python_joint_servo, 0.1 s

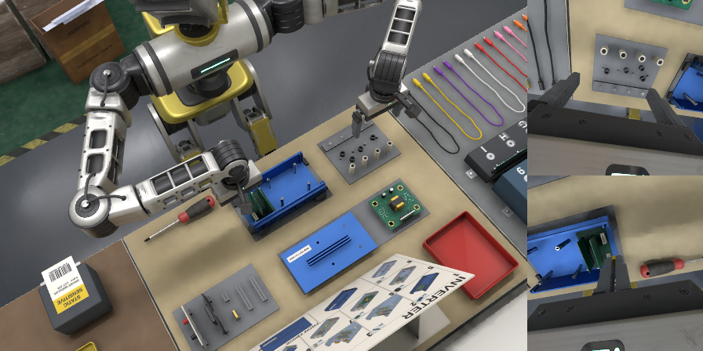R joints 86 33 -86 120 -92 93 -96, 347 -84 88, 1 0 -100, 5 -100 0, 4. L joints 99 76 -94 125 -85 93 -132, 345 305 121, 0 0 -100, 0 -100 0, 110. Torso joints 345. Base. Camera 835 -209 1155, -43 17 -89, 48 87 -7
right.servo_j([1.500, 0.580, -1.504, 2.095, -1.613, 1.629, -1.680])
right.gripper.move(0.004)
left.servo_j([1.736, 1.331, -1.639, 2.173, -1.486, 1.625, -2.298])
left.gripper.move(0.110)
torso.move(0.345)
base.move(0.000, 0.000, 0.000)

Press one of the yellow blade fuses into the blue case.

right.servo_j([1.477, 0.536, -1.523, 2.125, -1.641, 1.615, -1.606])
right.gripper.move(0.000)
